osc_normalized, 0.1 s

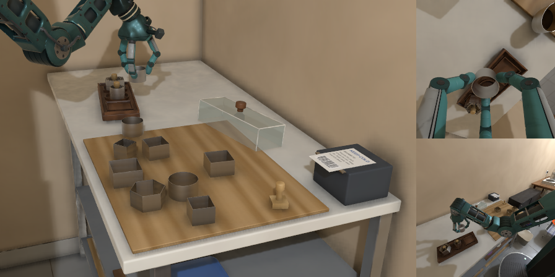R 607 -75 120, 0 0 -100, -72 69 0, 45, tips 0 -31 152, 27 16 152, -26 15 152. Camera -629 -808 541, 85 35 -40, 39 -92 2

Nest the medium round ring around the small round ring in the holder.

[0.019, 0.120, -0.002, -0.003, -0.001, 0.027, 0.59, 0.000, 0.000, 0.000, 0.000, 0.000, 0.000, 0.000, 0.000, 0.000]
